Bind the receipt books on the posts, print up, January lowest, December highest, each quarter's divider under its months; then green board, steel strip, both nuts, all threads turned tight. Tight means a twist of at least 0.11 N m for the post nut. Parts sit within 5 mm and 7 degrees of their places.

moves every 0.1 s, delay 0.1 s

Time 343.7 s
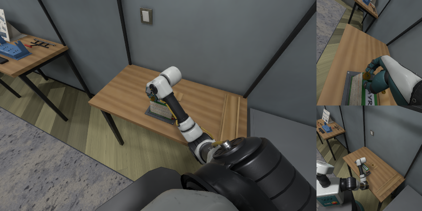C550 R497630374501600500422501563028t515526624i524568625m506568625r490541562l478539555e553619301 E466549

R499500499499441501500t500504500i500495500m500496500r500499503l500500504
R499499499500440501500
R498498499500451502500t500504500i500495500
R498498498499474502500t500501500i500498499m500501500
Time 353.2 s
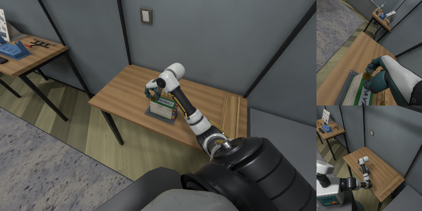C550 R497630373500600500415500553028t514525625i524569625m506568625r490541562l479539558e555618301 E466549

R500490499r500500502l500500502
R501479501500501500500t500497500i500503500m500503500r500500502
R505478506501506500500t500496500i500504500m500504500
R511485512500512500500r500499501
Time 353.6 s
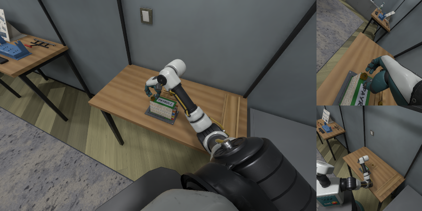C550 R498624375500600500417500555033t514523625i524571625m506570626r490541565l478539560e556616304 E466549

R515494516500516500500r500499501
R517499519500517500500
R517502519500518500500
R517503520501518499500
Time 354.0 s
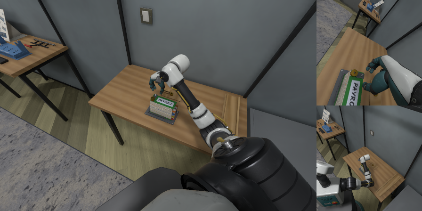C550 R505623382500600499432500573036t514521625i524573625m506572626r490540566l478539560e559614306 E466549

R517503520501518499500
R517503520501518500500
R518502520500518500500
R517503519500518499500
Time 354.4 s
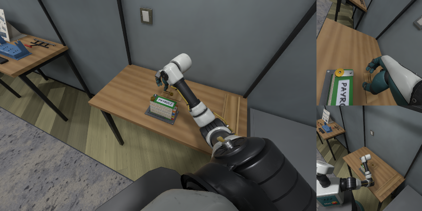C550 R512624391500600500452500588036t514521625i524573625m506572626r490540566l478539560e559613307 E466549

R516505518500518499500
R515508516501518500500
R514510515501518500500
R513513514501518500500
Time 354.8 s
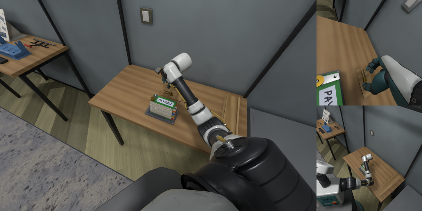C550 R519626399500600500476500597036t514521625i524573625m506572626r490540566l478539560e556613308 E466549

R511517512500518499500
R510520511500518499500
R508523509501518499500
R507524508501518500500
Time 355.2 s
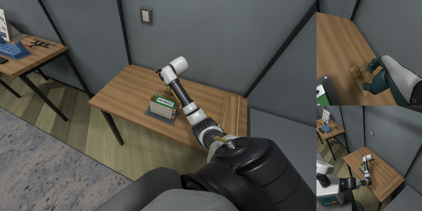C550 R523634404500600500501500600036t514521625i524573625m506572626r490540566l478539560e549615308 E466549

R507526507501518500500
R507525507500518500500
R507526506500518499500
R507525506501517499500
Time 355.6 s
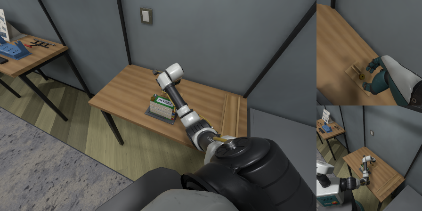C550 R527644407500600499526501597036t514521625i524573625m506572626r490540566l478539560e543616307 E466549

R506523506501515500500
R505517504500512500500
R502509502500507500500
R501504499
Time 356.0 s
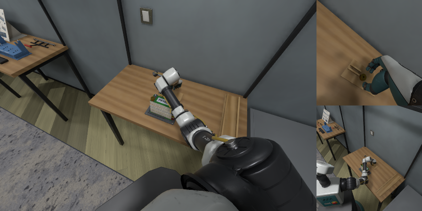C550 R528652410500600499542501591036t514521625i524573625m506572626r490540566l478539560e538616308 E466549

hold
hold
hold
R500507499
R501514500
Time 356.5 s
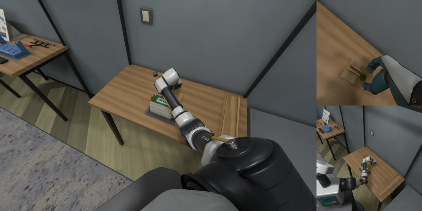C550 R529652410500600500542500591036t514521625i524573625m506572626r490540566l478539560e538616308 E466549

R500517499
R500514498t501507500i500494500m500493500
R500509498t501503500i500497500m500499500
R500505498t501508499i499497500m500497499r500500499l501500499
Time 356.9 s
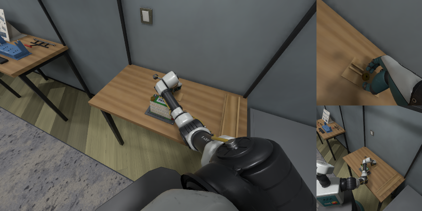C550 R529658410500600499542501591030t515524625i524570626m506569626r490540566l478539560e538617308 E466549

Rt500505500i500494500m500494500r500500501l501500500
Rm500495500
Rt500503500i500494500m500495500r500500501
Rt500500499i500499500m500499500
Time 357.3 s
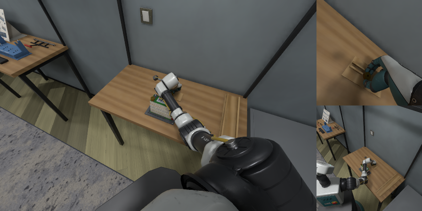C550 R529659410500600500542500591021t515529625i524564626m506564626r490540566l479539560e538617308 E466549

Rt500505498i499498499m500497499r500500499l500500499
R500499498t501510497i499496498m500496498r500500497l500500497
R500496498t501512497i499494498m500495498
R500491498r500500497
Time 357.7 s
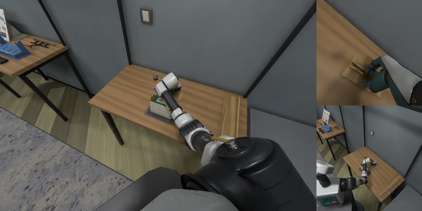C550 R529659410500600499542501591018t515530624i524564625m507563625r490540564l479540558e538617308 E466549

R500485499t501508498i499495499m499497499r500500497l501500498
R500483499t500506499i499496499l501500498
R500488498r500500497l500500498
R499495498r500500497l500500498
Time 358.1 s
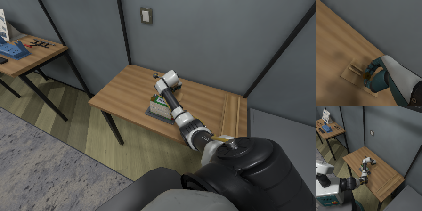C550 R529654410500600500542500591018t515531624i523564625m506563625r491540561l479540555e538616308 E466549

Rl500500498
hold
R500499498i500496499r499501498l500501498
R499497497501498500500
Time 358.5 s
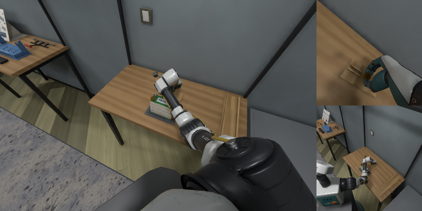C550 R529653410500600500542500591018t515530624i523564625m506563625r491540559l479540553e538616308 E466549

R498493496501495500500
R496488494500490500500r500502499l500501499
R494482492500485499500
R492480490500483500500
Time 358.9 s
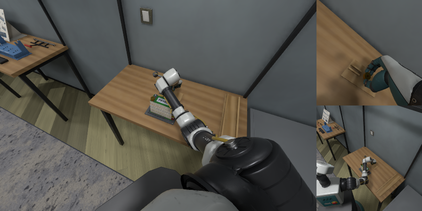C550 R528650409500600500533500594018t515530624i524564625m506563625r490541557l478541552e542617307 E466549

R491479490500482500500
R491479491500482500500
R492479491500482500500
R492480490499482500500
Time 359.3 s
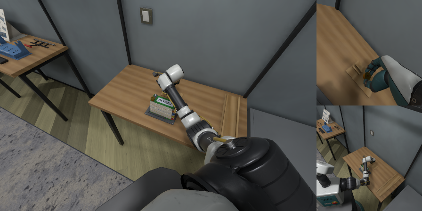C550 R524641406501600500509499600018t515530624i524564625m506563625r490542557l478541551e547616307 E466549

R492479490499482500500
R491479490500481500500
R491480490500482500500
R490481490500482501500
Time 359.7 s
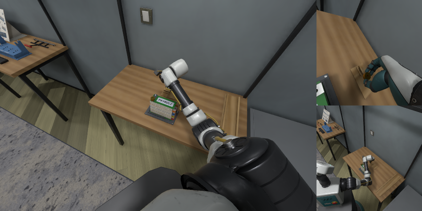C550 R521633403501600500483500599018t515530624i524564625m506563625r490542557l478541551e553614308 E466549

R490483489500482501500
R489486487500481500500
R488489486500481500500
R486492485499482500500
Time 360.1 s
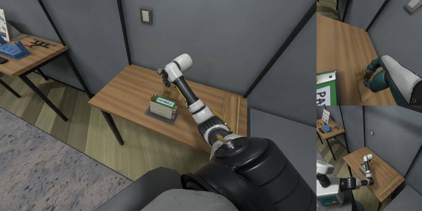C550 R517627399501600500459500591018t515530624i524564625m506563625r490542557l478541551e558611309 E466549

R485494484499482500500
R484496484500482500500
R483498483500482500500
R483500482500482501500
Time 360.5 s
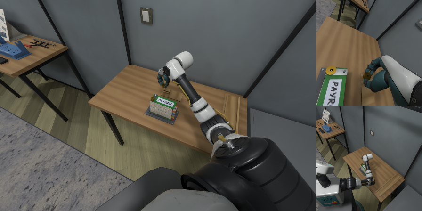C550 R511624393501600500437500578018t515530624i524564625m506563625r490542557l478541551e559611309 E466549

R482500481500481501500
R485502484500484500500
R488503487500487500500
R492504492499491500500
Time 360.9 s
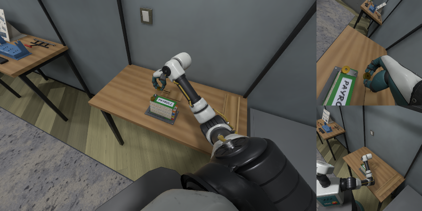C550 R505625387500600501421500561018t515530624i524564625m506563625r490542557l478541551e558611309 E466549

hold
Rm501498499
hold
hold
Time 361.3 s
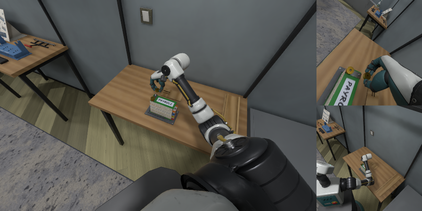C550 R503626386500600500417500556018t515530624i524564625m506563625r490542557l478541551e558611309 E466549

R497500493
R494501489
R492501486
R493502488
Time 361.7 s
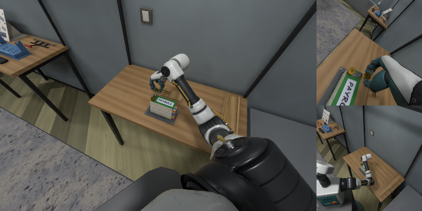C550 R502626384500600500417500556018t515530624i524564625m507563625r490542557l478541551e557613307 E466549

R496503491
R498505495
R499506498
R499507499
